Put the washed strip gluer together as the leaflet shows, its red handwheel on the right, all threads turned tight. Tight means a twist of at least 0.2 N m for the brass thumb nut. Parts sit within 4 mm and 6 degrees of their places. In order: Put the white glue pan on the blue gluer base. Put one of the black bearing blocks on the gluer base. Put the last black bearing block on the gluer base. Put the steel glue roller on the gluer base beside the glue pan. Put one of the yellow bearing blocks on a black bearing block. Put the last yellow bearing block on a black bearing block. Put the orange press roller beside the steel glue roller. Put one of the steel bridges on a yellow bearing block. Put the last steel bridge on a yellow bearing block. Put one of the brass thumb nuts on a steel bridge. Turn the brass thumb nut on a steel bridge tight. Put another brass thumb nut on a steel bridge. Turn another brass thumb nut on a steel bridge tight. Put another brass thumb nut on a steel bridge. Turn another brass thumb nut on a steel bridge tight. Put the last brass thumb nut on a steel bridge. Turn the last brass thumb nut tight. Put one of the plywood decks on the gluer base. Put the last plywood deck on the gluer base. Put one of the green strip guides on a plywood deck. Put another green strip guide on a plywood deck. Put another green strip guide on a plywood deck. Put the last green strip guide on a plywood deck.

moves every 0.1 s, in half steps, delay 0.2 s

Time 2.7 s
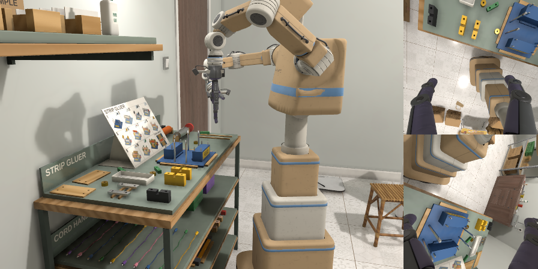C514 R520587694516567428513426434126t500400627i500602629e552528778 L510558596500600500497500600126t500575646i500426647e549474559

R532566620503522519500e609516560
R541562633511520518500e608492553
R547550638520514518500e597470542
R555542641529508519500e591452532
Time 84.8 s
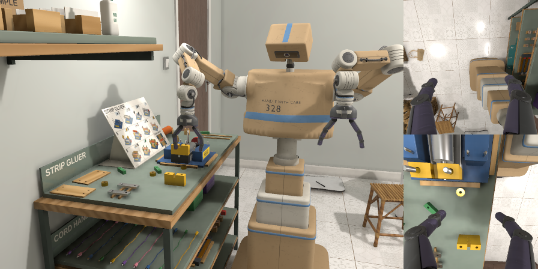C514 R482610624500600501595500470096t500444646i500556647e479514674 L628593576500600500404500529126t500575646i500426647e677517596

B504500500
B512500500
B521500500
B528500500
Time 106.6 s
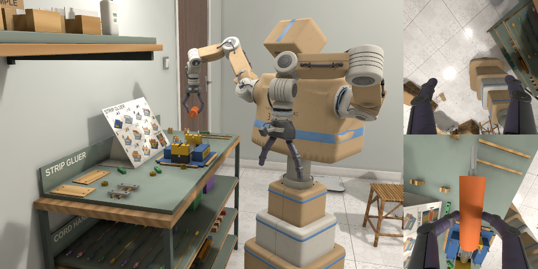C514 R486590734499600500600501491037t500473645i500526646e537507709 L552593502500600500440500580126t500575646i500426647e602517485

B556541478
B554540478
B553538480
B550536481
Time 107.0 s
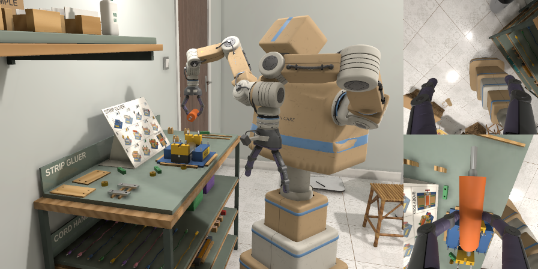C514 R486590713499600500599501485037t500473645i500526646e535507685 L537593478500600500445500584126t500575646i500426647e585517458

B548534481
B545533482
B543531483
B540530484
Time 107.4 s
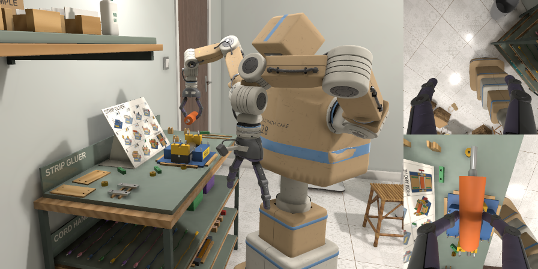C514 R484590695499600500598501479037t500473645i500526646e531507665 L522593457500600500450500587126t500575646i500426647e569517435

B536527486
B534525487
B531522488
B526519490
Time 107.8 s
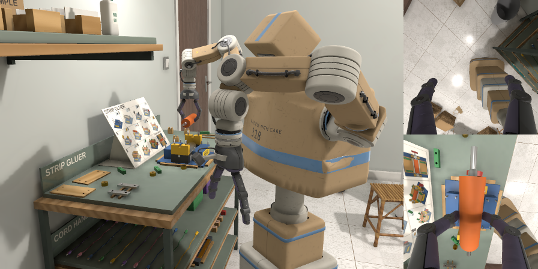C514 R482590680499600500597501475037t500473645i500526646e528507649 L510593441500600500454500589126t500575646i500426647e556517417

B521516492
B518513493
B514511494
B509507496
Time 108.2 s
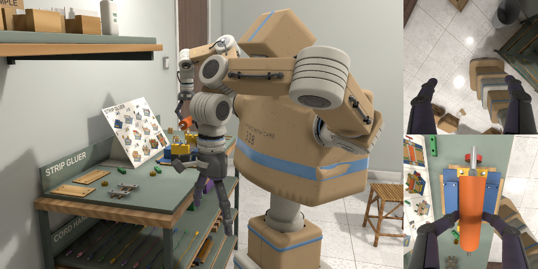C514 R480590671499600500596501472037t500473645i500526646e526507639 L501593431500600500456500590126t500575646i500426647e548517407

B505504498
hold
hold
hold
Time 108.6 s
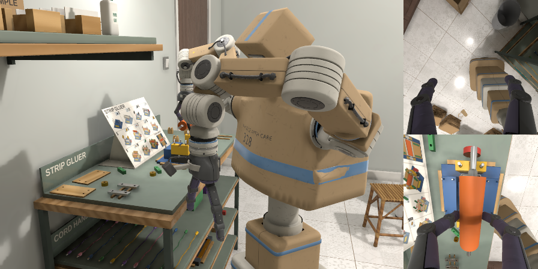C514 R480590668499600500596501471037t500473645i500526646e525507636 L498593428500600500457500590126t500575646i500426647e545517404

hold
hold
R501512503
R499532506
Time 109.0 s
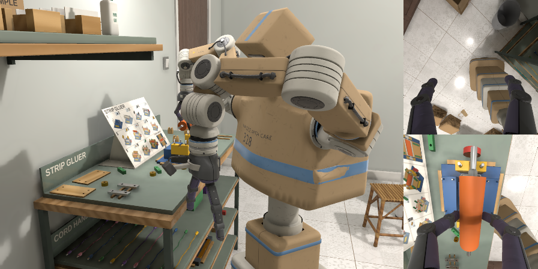C514 R480590668499600500596501471037t500473645i500526646e525507636 L498593428500600500457500590126t500575646i500426647e546517404

R497546507
R498548504
R502542501500500500500
R503532499
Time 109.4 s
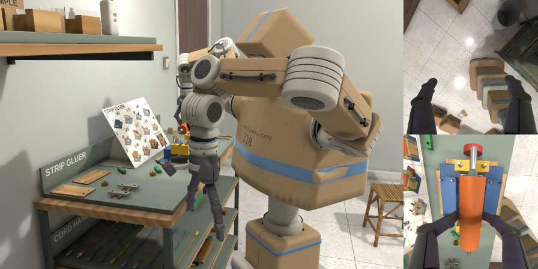C514 R479598670499600500596500471037t500473645i500526646e524511640 L498593428500600500457500590126t500575646i500426647e546517404

R503520499
R503510499
R503504499
R503500499
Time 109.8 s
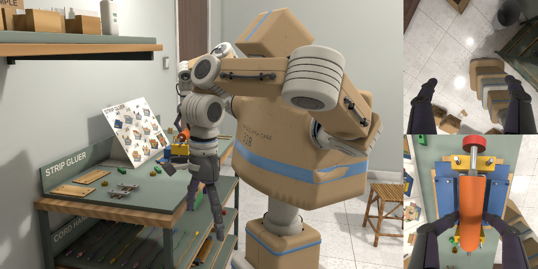C514 R479605670500600500596500471037t500473645i500526646e524515642 L498593428500600500457500590126t500575646i500426647e546517404

R503498499
hold
hold
hold
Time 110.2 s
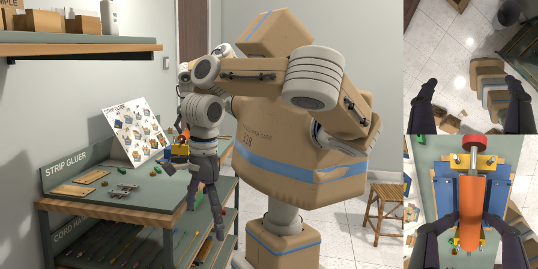C514 R479607670500600500596500471037t500473645i500526646e524515642 L498593428500600500457500590126t500575646i500426647e546517404

hold
R504502500
R506508501
R504512500
R503514499
R503516497
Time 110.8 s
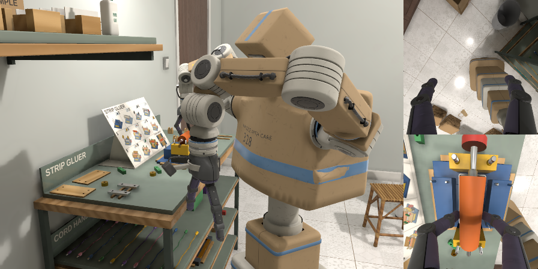C514 R479608670500600500596500471037t500473645i500526646e524516643 L498593428500600500457500590126t500575646i500426647e546517404

R503512497
R503506499
hold
hold
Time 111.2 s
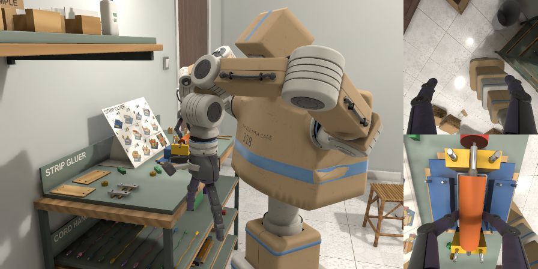C514 R479612670500600500596500471037t500473645i500526646e523518644 L498593428500600500457500590126t500575646i500426647e546517404

hold
R503496499t500517495i500476492
Rt500499500i500499500
Rt500498500i500502500
Rt500496500i500504500
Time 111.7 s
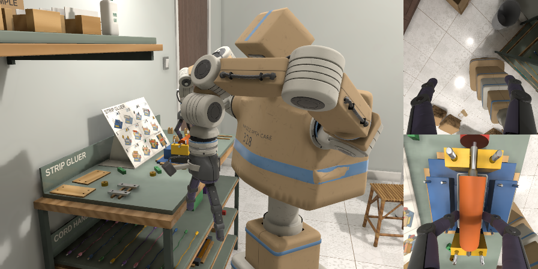C514 R479613670500600500596500471038t500472645i500527646e523518644 L498593428500600500457500590126t500575646i500426647e546517404

Rt500495500i500505500
Rt500495500i500505500
hold
hold
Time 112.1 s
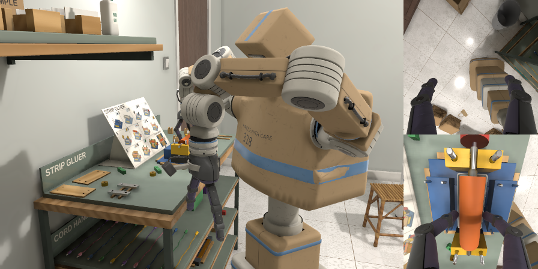C514 R479612670500600500596500471049t500467646i500532646e523518644 L498593428500600500457500590126t500575646i500426647e545517404

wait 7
R501496498
hold
hold
hold
R503470499
R502440496i500501501
